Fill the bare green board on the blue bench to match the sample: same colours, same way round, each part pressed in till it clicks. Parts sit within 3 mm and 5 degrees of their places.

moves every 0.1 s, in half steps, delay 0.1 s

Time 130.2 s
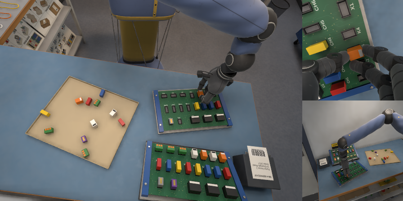C564 R570649333498600509527492596009t500483675i515525679m485505673e470526345

Rt500518492i500477492m500499500
hold
Rt500514494i500483495
R502494504t500505498i500494498
R502496504t500499500i500501500m500501500
R503496508t500498500i500502500m500503500
R503498510t500498500i500503500m500505501
R503498508t500498500i500505500m500505501
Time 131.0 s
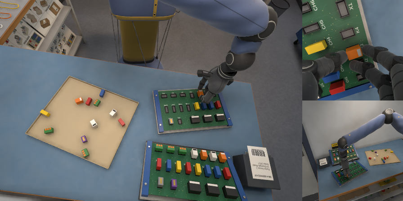C564 R570648334498600509527492596014t500479677i515526679m485505673e470526345

Rt500496499i500503499m500512502
Rt500495499i500498499m500514503
Rm500513504
Rm500508503
Rt500500501i500498500m500505502
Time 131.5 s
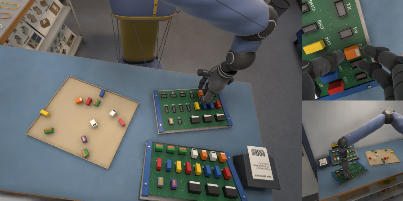C564 R570648334498600509527492596029t500473676i515527679m485522677e470526345

hold
R500500502
Ri500499499
hold
hold
R502490502
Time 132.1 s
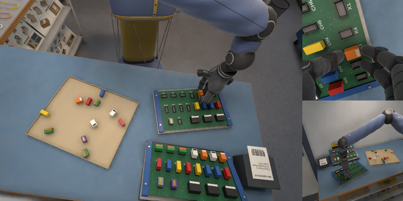C564 R570649334498600509527492596029t500473677i515525678m485525678e470526345

R502482502e505488506
R500474502
R498466502t500498499i500503500m500503500
R492458499500502500500
R479456496500504500500t500498500
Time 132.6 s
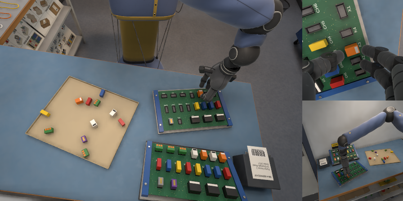C564 R569641334498600509528492596032t500472676i515527678m485527678e469521346

R459458490498508500500
R438464484498512500500
R420472480498516500500e421484496
R407480478498518500500e411486497
R401488476498518500500
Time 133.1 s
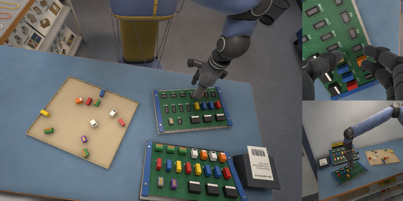C564 R554633330499600507538494592034t500471677i515528678m485527678e454516346

R401496474498518502500
R403498474498520502500
R405498474498520500500e410504503
R403498476498518500500e412502509
R401498476498518502500e415506511
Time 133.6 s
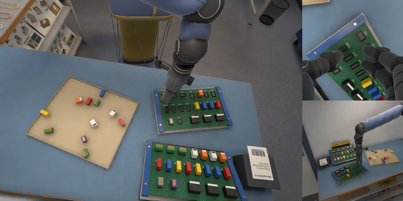C564 R525632322501600505554495584034t500471677i515528678m485527678e427516347

R401504476498520502500e417510511
R403508474496520502500e417512513
R403516474496518502500e419516515
R403526476498518502500e423524514
R403530476498518502500e425528514
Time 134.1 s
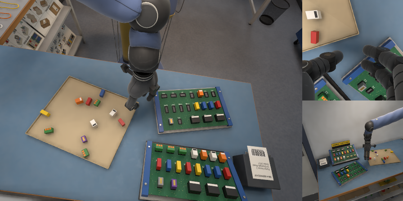C564 R497636315501600502569498573034t500471677i515528678m485527678e402518351

R405530476496518502500e429528515
R417530478496516502500e439526514
R434528483498514502500
R455520489498510502500
R473512495498506502500
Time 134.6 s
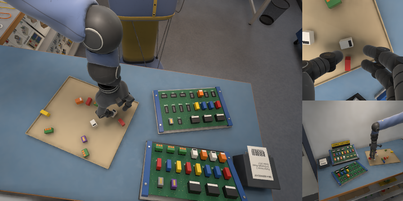C564 R474645309500600501579499561034t500471677i515528678m485527678e384525355

R490502499
R498498502
hold
hold
R502506502
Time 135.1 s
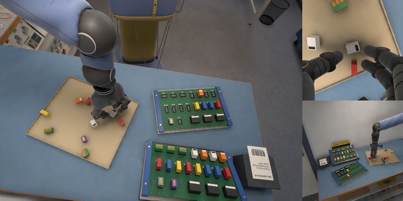C564 R472646308500600500580500560034t500471677i515528678m485527678e381526356

R502516502500498500500
R502524502
R500526502t500503500i500497500m500498500
R500520502t500504499i500498500
R502512502t500502500i500498500m500498500
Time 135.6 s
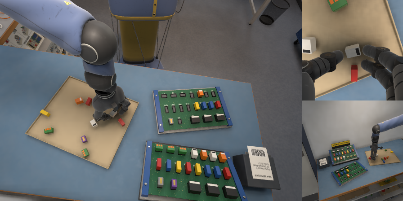C564 R471652308499600500580500561032t500472677i515527678m485527678e381529355

R502504504t500504499i500498500m500497500
Rt500499500i500501500m500501500
Rt500499500i500499500m500499500
Rt500503500i500497500m500496500
Rt500511500i500489500m500488500
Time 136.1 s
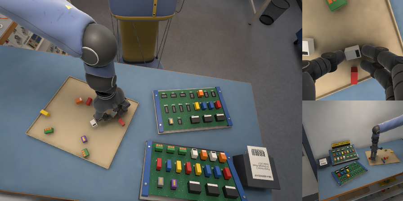C564 R472653308500600500580500561028t500474676i515525678m485524678e381531354

Ri500489500
Rt500503499i500497499m500498499
Rt500509495i500491496m500497497
R502500502t500516491i500485493m500492495
Rt500516492
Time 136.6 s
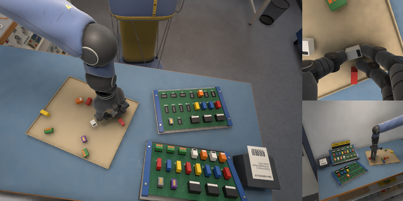C564 R472653308500600500580500561017t500480676i515523678m485515676e381531354

R502492502t500517493i500481493m500491497e502496500
R502486502t500514495i500479493m500495499e498492502
R502474502i500478492e496492504
R502464504i500477492e495486509
R502462504e497484508
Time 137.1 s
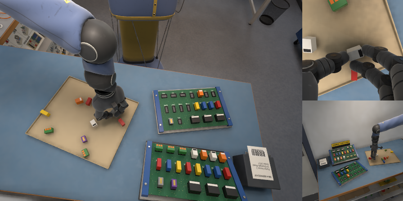C564 R472650308500600500580500561009t500483675i515525679m485505673e381529355

R500468502e497488506
R500480502500500500500
hold
R502498502
hold
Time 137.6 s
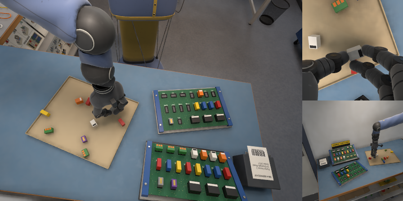C564 R472645308500600500579500561009t500483675i515525679m485505673e381525357

R504496502
R511490505500498500500
R523484508500496500500
R544476514500492500500
R564468517502490500500
